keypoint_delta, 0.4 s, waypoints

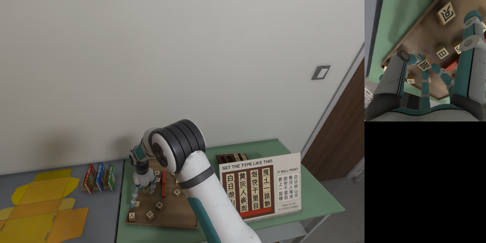R -186 804 520, 0 100 0, 98 1 -19, 28, tips 0 -21 146, 102 -33 138, 13 18 146, -13 18 146, -102 -33 138. Base. Camera 876, 0 58 81, 100 0 0

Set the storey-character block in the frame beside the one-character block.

R561469519516500486487500515t500502499i501500499m499498499r500499500l495498495 B500500500
